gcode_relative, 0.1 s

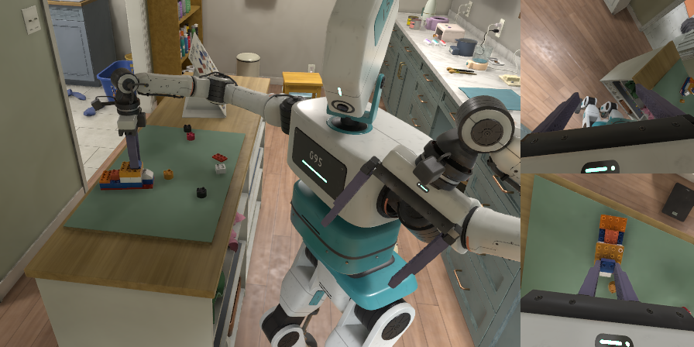R 455 -508 98, 0 0 -100, -35 -94 0, 30. L 249 286 322, 35 -26 -90, 40 -83 39, 128. Base. Camera 637 645 770, -40 -74 -53, -89 45 4

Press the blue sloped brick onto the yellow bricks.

T1 G91 G1 X0.0 Y0.0 Z-1.3 A0.0 B0.0 C0.0 S20.3
